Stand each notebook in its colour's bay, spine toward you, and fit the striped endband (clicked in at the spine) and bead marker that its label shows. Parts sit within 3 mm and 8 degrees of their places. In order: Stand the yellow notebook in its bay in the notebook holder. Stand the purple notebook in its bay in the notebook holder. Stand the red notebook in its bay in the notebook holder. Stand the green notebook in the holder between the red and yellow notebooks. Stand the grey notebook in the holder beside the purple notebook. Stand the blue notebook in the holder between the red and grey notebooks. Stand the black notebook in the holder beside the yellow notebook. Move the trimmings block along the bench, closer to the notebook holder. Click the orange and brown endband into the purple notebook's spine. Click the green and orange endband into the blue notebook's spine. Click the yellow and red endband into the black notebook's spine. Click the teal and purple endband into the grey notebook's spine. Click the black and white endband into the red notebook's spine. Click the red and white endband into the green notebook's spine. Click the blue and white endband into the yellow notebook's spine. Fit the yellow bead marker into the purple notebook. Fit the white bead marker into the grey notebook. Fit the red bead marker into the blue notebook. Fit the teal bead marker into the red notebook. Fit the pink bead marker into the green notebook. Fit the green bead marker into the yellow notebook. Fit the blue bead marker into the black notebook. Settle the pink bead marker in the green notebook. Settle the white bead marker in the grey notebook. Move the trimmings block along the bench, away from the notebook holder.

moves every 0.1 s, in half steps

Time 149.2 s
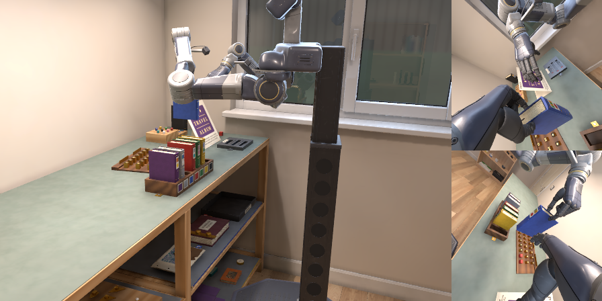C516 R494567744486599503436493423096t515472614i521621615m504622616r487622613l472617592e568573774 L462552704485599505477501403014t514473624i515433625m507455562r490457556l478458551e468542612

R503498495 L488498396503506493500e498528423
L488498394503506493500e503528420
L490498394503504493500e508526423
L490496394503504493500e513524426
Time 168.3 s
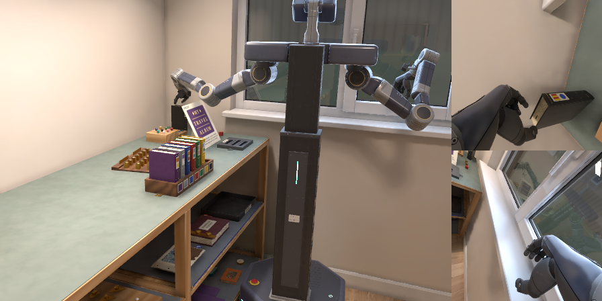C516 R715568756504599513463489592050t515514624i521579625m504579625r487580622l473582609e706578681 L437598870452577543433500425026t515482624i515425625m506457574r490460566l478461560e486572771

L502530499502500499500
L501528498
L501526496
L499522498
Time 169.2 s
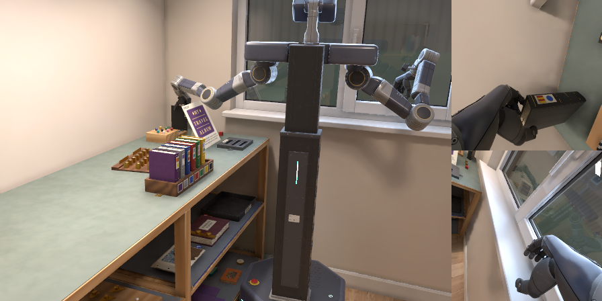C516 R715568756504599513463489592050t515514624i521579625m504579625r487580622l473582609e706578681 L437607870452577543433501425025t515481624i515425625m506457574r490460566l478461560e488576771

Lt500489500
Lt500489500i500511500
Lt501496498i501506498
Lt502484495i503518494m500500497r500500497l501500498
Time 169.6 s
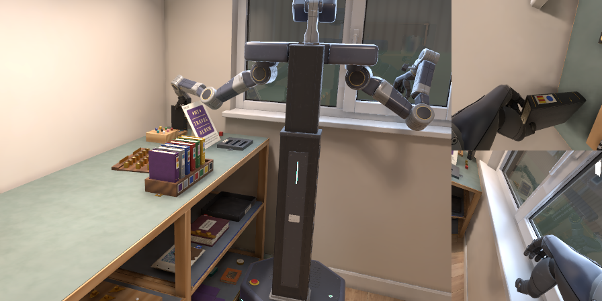C516 R715568756504599513463489592050t515514624i521579625m504579625r487580622l473582609e706578681 L437607870452577543433501425015t515475625i515432626m506457574r490460566l478461560e488576771

Lt503472489i505529488
Lt503469488i505530487m500500497r500500497l501500497
Lt503468488i505531487m500500497r500500497l501500497
Li506531487m500500497
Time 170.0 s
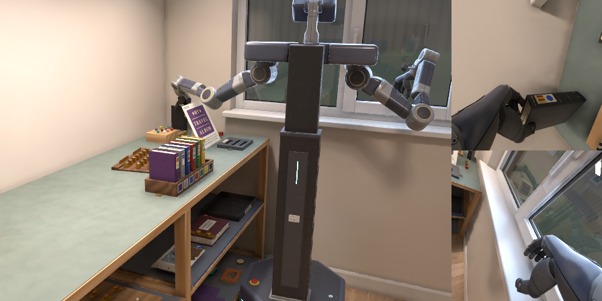C516 R715568756504599513463489592050t515514624i521579625m504579625r487580622l473582609e706578681 L437607870452577543433501425013t516473624i517433625m507456571r490460562l479461556e488576771

Lm500500497r500500497l500500498
Lm500500497r500500497l500500498
hold
L499494498m500500497r500499497l500499498
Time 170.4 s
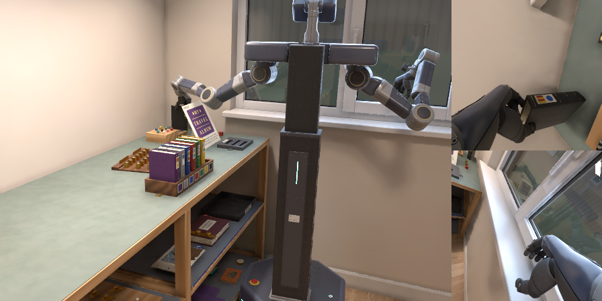C516 R715568756504599513463489592050t515514624i521579625m504579625r487580622l473582609e706578681 L437607870452577543433501425014t515474624i515433625m507456567r490460559l479461554e488576771

L499478498
L501458498m500500497l500499498
L505434494e485480492
L512418490m500499498r500499499l500499499e482476489
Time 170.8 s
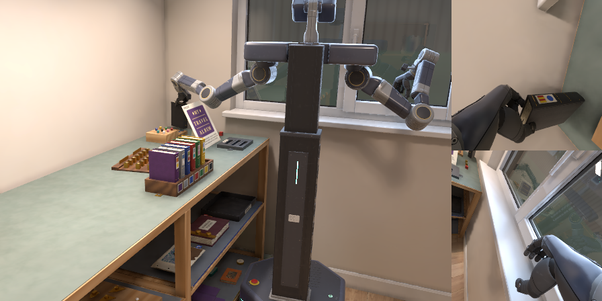C516 R715568756504599513463489592050t515514624i521579625m504579625r487580622l473582609e706578681 L437600870452577543433500425014t515474624i515433625m507456564r490459557l478460552e487573770

L519414486e486480488
L520420484e488482487
L516440485m500499500r499499499
L513456488
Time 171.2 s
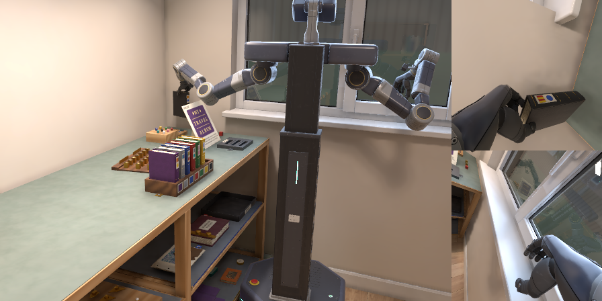C516 R715568756504599513463489592050t515514624i521579625m504579625r487580622l473582609e706578681 L441584867452577543433500425014t515474624i515433625m507455563r490458556l478459551e484570768

L506476492
hold
hold
hold
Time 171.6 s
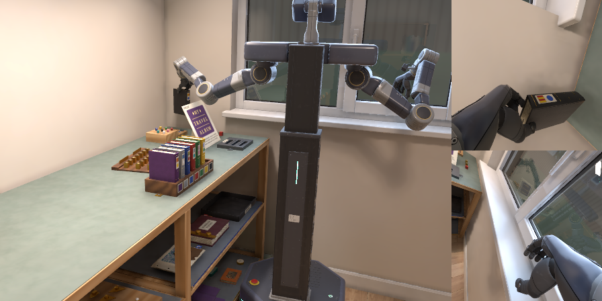C516 R715568756504599513463489592050t515514624i521579625m504579625r487580622l473582609e706578681 L441581867452577543433500425015t515474624i515433625m507455563r490458556l478459551e483569767

L503496497
hold
hold
hold
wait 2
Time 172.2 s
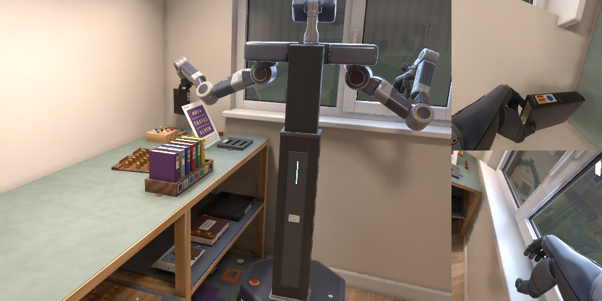C516 R715568756504599513463489592050t515514624i521579625m504579625r487580622l473582609e706578681 L442581867452577543433501425015t515474624i515433625m507455563r490458556l478459551e483569767

B496500502
B489499505
B480499509
B472499512
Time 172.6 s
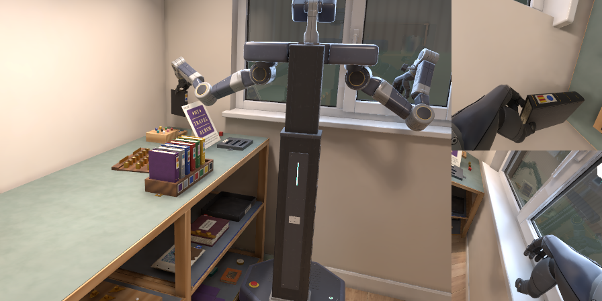C516 R713568753504599513461490592050t515514624i521579625m504579625r487580622l473582609e706578678 L437582859451577542435500424015t515474624i515433625m507455563r490458556l478459551e482569761

Lt501468488r500499500 B465498516
B458497519
B452497522
L504494499500500502500 B447496524
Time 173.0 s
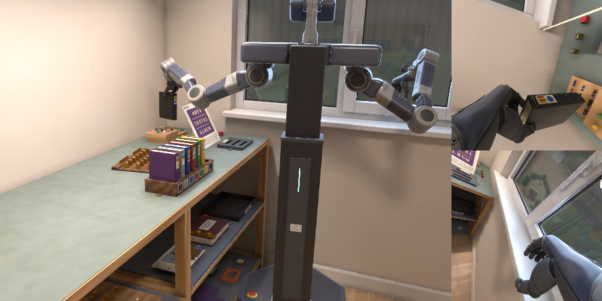C516 R706568741503599513456489589050t515514624i521579625m504579625r487580622l473582609e703578667 L424581829449577539440500420015t514474624i515433625m507455563r490457556l478459551e475569737

B442496527
B438496529
B435495530
B432495531
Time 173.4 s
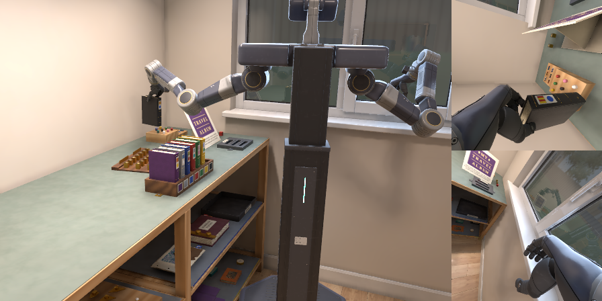C516 R697568724502599514448489585050t515514624i521579625m504579625r487580622l473582609e701578650 L408581787445576534447500415015t514474624i515433625m507455563r490457556l478459551e467569701

B430495532
B430495532
B430494532
B431495532
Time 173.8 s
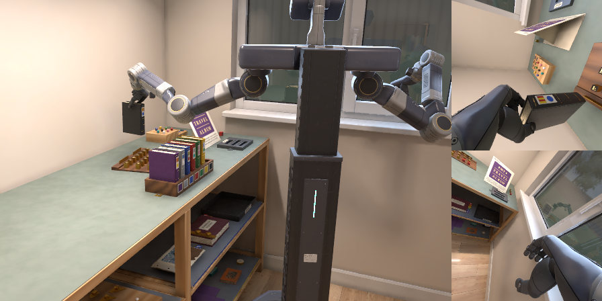C516 R689568703501599514440489579050t515514624i521579625m504579625r487580622l473582609e700578631 L396581737442576529456500410015t514474624i515433625m507455563r490457556l478459551e463569658

B434495531
L504496498 B437495529
B441496527
B445497525
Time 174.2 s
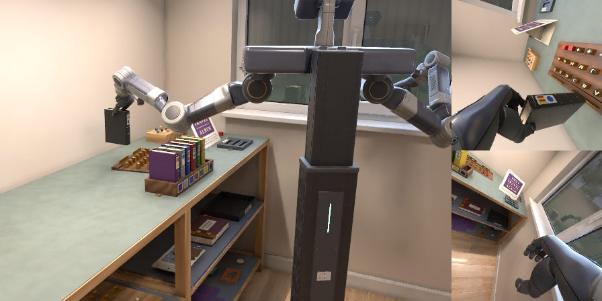C516 R683568685499599514433489574050t515514624i521579625m504579625r487580622l473582609e701578614 L388581693440576524464500407015t514474624i515433625m507455563r490457556l478459551e462569619

B451497523
B457497520
B464497517
B471498513
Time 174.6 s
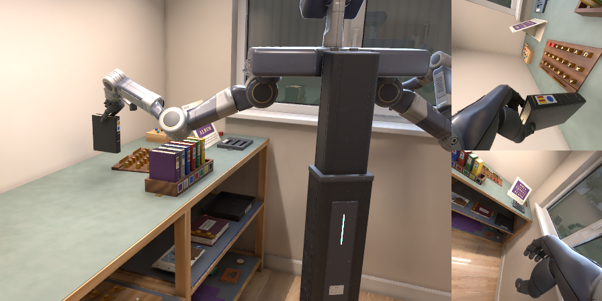C516 R681568672499599514429489570050t515514624i521579625m504579625r487580622l473582609e703578602 L386581663439576520469500405014t514474624i515433625m507455563r490457556l478459551e464569592

B479499510
B486500506
hold
hold
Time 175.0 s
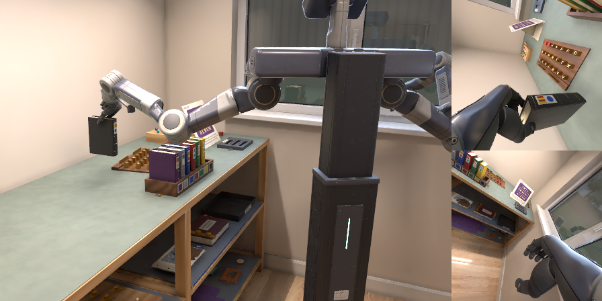C516 R680568668498599514428489569050t515514624i521579625m504579625r487580622l473582609e703578597 L385581655438576519471500404014t514474624i515433625m507455563r490457556l478459551e465569583

hold
hold
hold
hold
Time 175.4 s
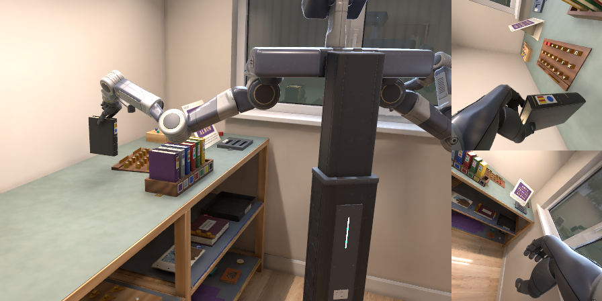C516 R680568669498599513428489569050t515514624i521579625m504579625r487580622l473582609e703578597 L385581656438576519471500404014t514474624i515433625m507455563r490457556l478459551e465569583

hold
hold
hold
hold
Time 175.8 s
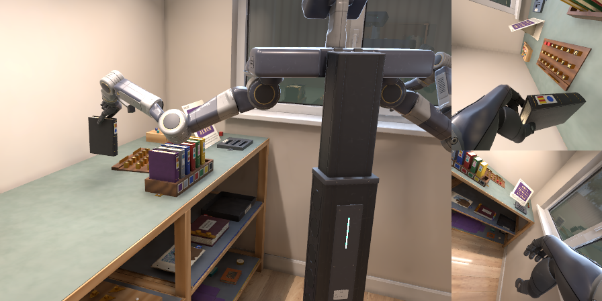C516 R680568669498599514428489569050t515514624i521579625m504579625r487580622l473582609e703578597 L385581656438576519471500404014t514474624i515433625m507455563r490457556l478459551e465569583

L523488505
L549478513498502500500
L572468520496502497500
L585462526496502497500
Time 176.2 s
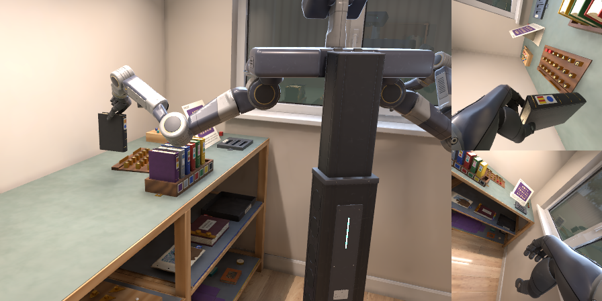C516 R680568669498599514428489569050t515514624i521579625m504579625r487580622l473582609e703578597 L397577660439577518470499405014t514474624i515433625m507455563r490457556l478459551e466571582

L593462529496504497500
L595462531494504497500e498496498
L595460531
L593460529496502497500
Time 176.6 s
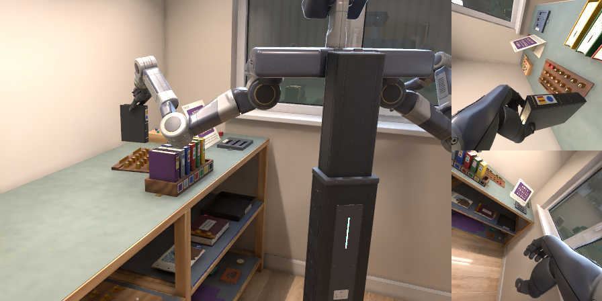C516 R680568669498599514428489569050t515514624i521579625m504579625r487580622l473582609e703578597 L417569667441579517468496405014t514474624i515433625m507455563r490457556l478459551e466572581

L595462531494504497500
L595460531494504497500
L595460531497504495500e488474527
L595460531496504497500e488470529
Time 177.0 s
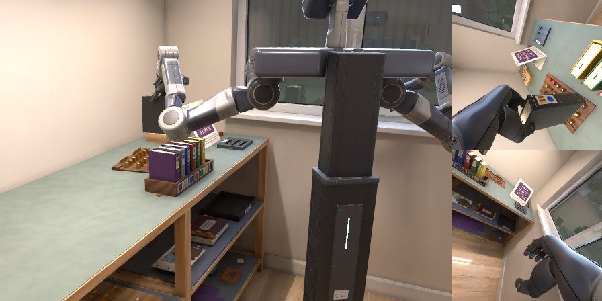C516 R680568669498599514428489569050t515514624i521579625m504579625r487580622l473582609e703578597 L437562675443581516465493407014t514474624i515433625m507455563r490457556l478459551e464568586

L595462529494504497500e489468537
L595464531e492466545
L595470531496502497500e495468550
L595482531494504497500e499474552
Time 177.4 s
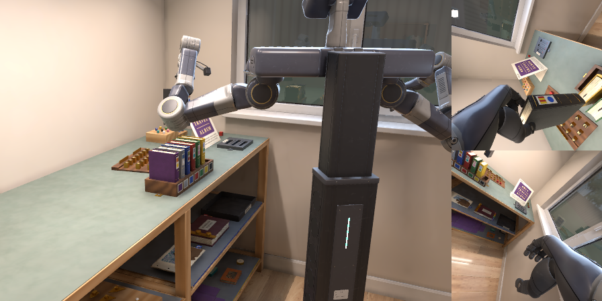C516 R680568669498599514428489569050t515514624i521579625m504579625r487580622l473582609e703578597 L458555682444582514463490408014t514474624i515433625m507455563r490457556l478459551e462561596

L591508529495504495500e504492545
L581536526e509512534
L560568519498502498500
L537586511498502500500
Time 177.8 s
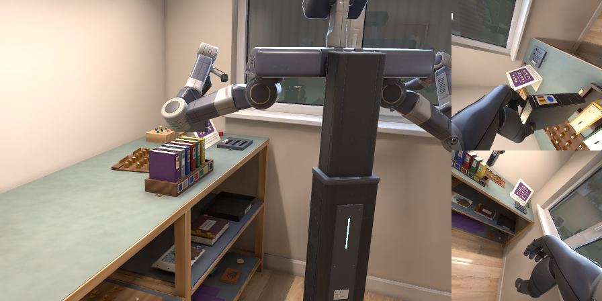C516 R681568669498599514428489569050t515514624i521579625m504579625r487580622l473582609e703578597 L473566688446583513461489409014t514474624i515433625m507455563r490457556l478459551e464564603

L516594504
L504592499
L501574496e518548470
L503550496
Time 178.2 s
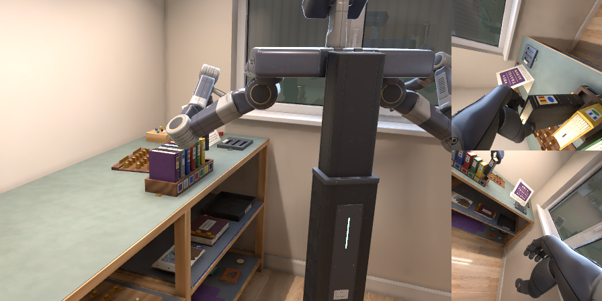C516 R680568669498599514428489569050t515514624i521579625m504579625r487580622l473582609e703578597 L474585688446583513461488409014t514474624i515433625m507455563r490457556l478459551e469577598

L503522496
L500504498
hold
hold
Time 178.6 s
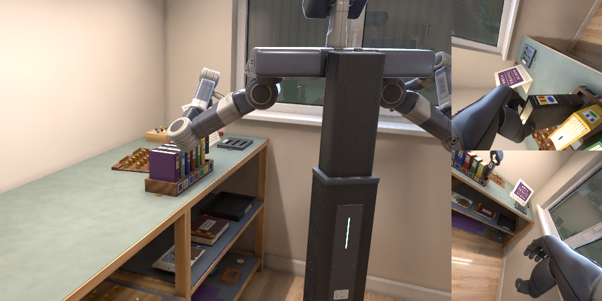C516 R680568669498599514428489569050t515514624i521579625m504579625r487580622l473582609e703578597 L475587688446583513461488409014t514474624i515433625m507455563r490457556l478459551e470579596

hold
hold
hold
hold
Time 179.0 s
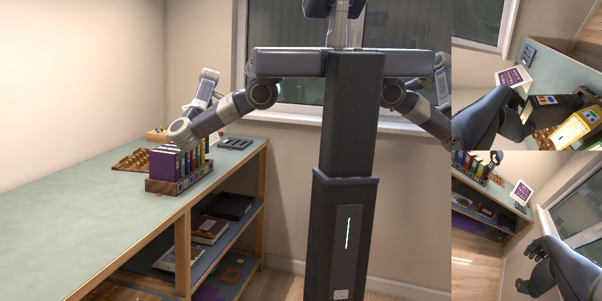C516 R680568669498599514428489569050t515514624i521579625m504579625r487580622l473582609e703578597 L475587688446583513461488409014t514474624i515433625m507455563r490457556l478459551e470579596

L499510496499498494500
L497522495499494492500
L497522495499494494500
L500516498
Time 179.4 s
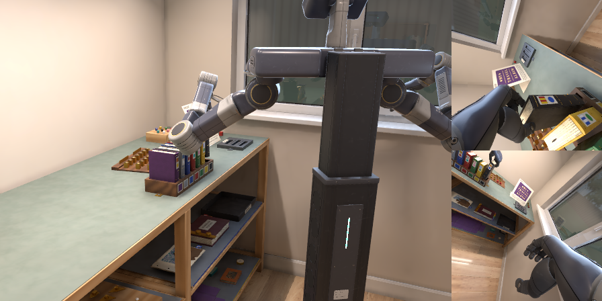C516 R680568669498599514428489569050t515514624i521579625m504579625r487580622l473582609e703578597 L474591688450586510463489408014t514474624i515433625m507455563r490457556l478459551e472582595

L500510498500500500500
L500506498t504468488
L502502500
L501500504
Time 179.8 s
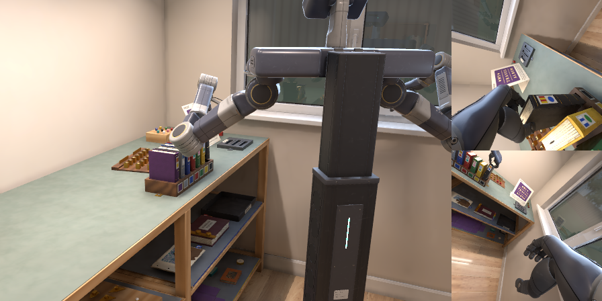C516 R680568669498599514428489569050t515514624i521579625m504579625r487580622l473582609e703578597 L474593688449586510463489408015t515474624i515433625m507455563r490457556l478459551e472583595

L499500506
L497500506
L495502503
L494504499
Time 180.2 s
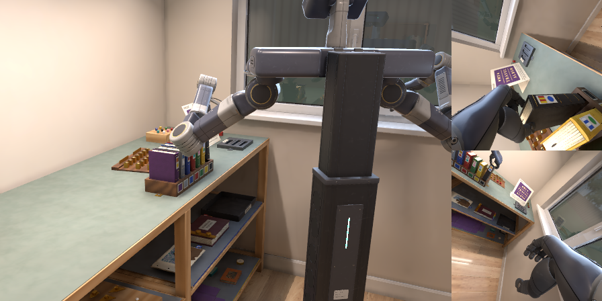C516 R680568669498599514428489569050t515514624i521579625m504579625r487580622l473582609e703578597 L473594690449586510463489408015t515474624i515433625m507455563r490457556l478459551e473583596

L497508494502500500500
L499510490504500501500
L504512484510500503500
L507514477513500506500
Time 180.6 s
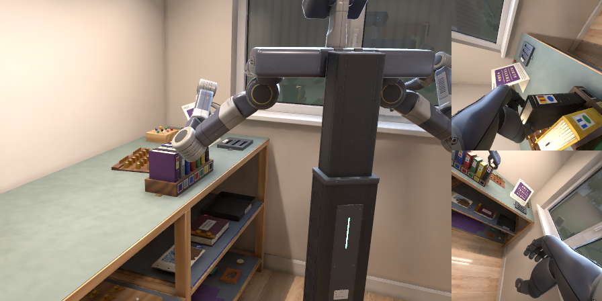C516 R680568669498599514428489569050t515514624i521579625m504579625r487580622l473582609e703578597 L473597688448584514463493407015t515474624i515433625m507455563r490457556l478459551e475586592

L512516473515500506500
L514516476515500506500e534538456
L510516487e522522475
L506514499500500502500
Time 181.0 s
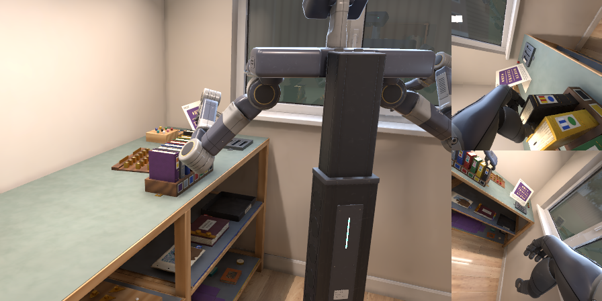C516 R681568669498599514428489569050t515514624i521579625m504579625r487580622l473582609e703578597 L475601684445581521463499407015t515474624i515433625m507455563r490457556l478459551e481594583

L501512504496498501500
L502510502496500501500
L502506500
L502502498498500500500
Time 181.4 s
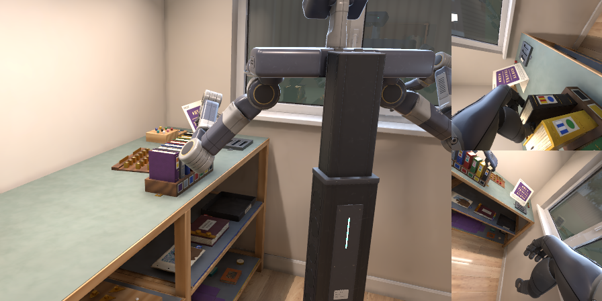C516 R681568669498599514428489569050t515514624i521579625m504579625r487580622l473582609e703578597 L476603685444581519463496407014t514474624i515433625m507455563r490457556l478459551e481594585

hold
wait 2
L498500498t501483495i503517495
Lt499500500i500501500
Lt500502500i500499500
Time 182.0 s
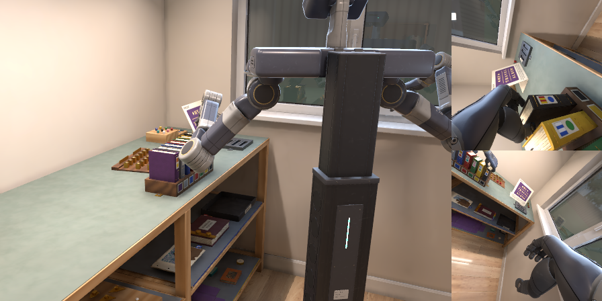C516 R681568669498599514428489569050t515514624i521579625m504579625r487580622l473582609e703578597 L476604686444581518463496407016t514475624i515432626m507455563r490457556l478459551e481594585

Lt500503500i500498500
Lt500503500i500498500
hold
hold
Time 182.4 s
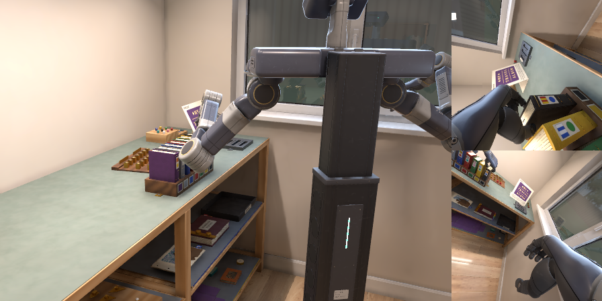C516 R681568669498599514428489569050t515514624i521579625m504579625r487580622l473582609e703578597 L475604685444581518463496407020t514477624i515430626m507455563r490457556l478459551e481594585

Lt501502500i500500499
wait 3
Li500500501
hold
Lt501501499
hold
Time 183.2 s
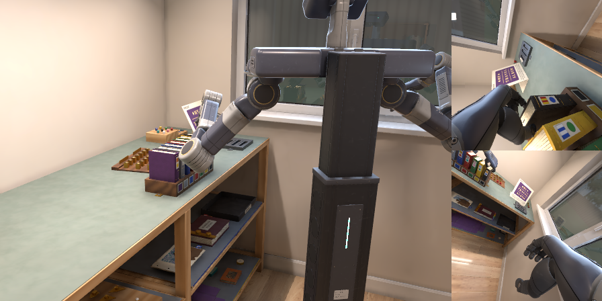C516 R681568669498599514428489569050t515514624i521579625m504579625r487580622l473582609e703578597 L476604685444581518463496407020t514477624i515430626m507455563r490457556l478459551e481594585

hold
L499474496t501502500
L493450495501498496500t501508501i500495500m500501503r500501502l500501502
L463444493501496492500t501516501i500487500m500501506r500500504l500501504
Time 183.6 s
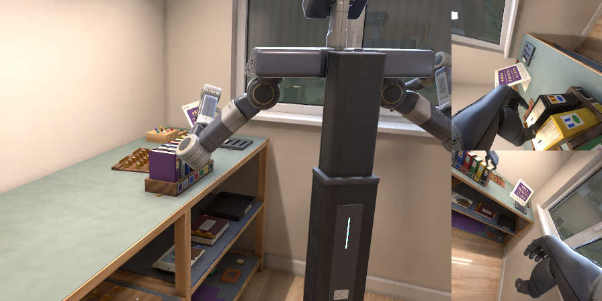C516 R681568669498599514428489569050t515514624i521579625m504579625r487580622l473582609e703578597 L474597685446582518464497407025t515482624i515427626m507455564r490458557l478459552e479591587

L429454488501496490500t500521501i500479500r500501504l500501503
L403474484502496488500t500520501i500475500m500500506r500502506l501501505e478472481
L393490483502496488500t500518499i501477498m500500505r500502505l501501504e483476479
L389496482501494490500t500514498m500501505r500501504l501501504e486480486
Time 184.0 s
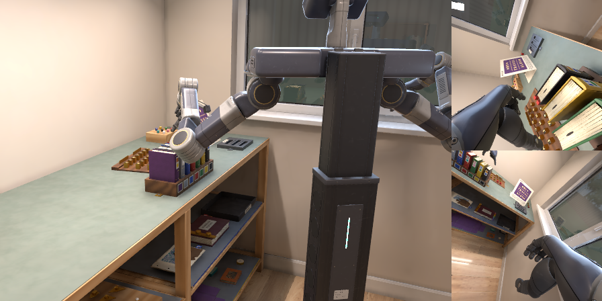C516 R680568669498599514428489569050t515514624i521579625m504579625r487580622l473582609e703578597 L453592682452586517467500405064t515506624i515398625m507456572r490460564l478461558e474585584

L391498483501494490500t500508498r500500502e485478492
L391500483501496490500r500500502
L391500483501496490500
L391504483501494490500
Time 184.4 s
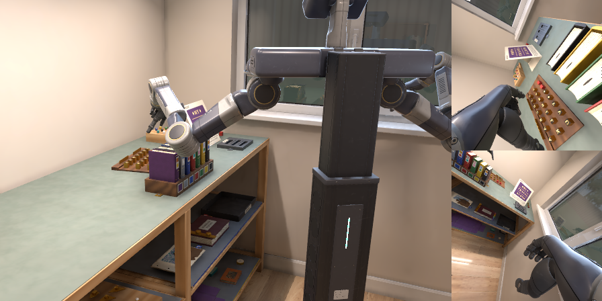C516 R680568669498599514428489569050t515514624i521579625m504579625r487580622l473582609e703578597 L429592679459590516471504404071t515512623i515395624m507457574r490460566l479461559e470580584

L395514483501494490500
L403536484502494488500
L413556486502494488500e490482525
L435576489499496490500e497492522
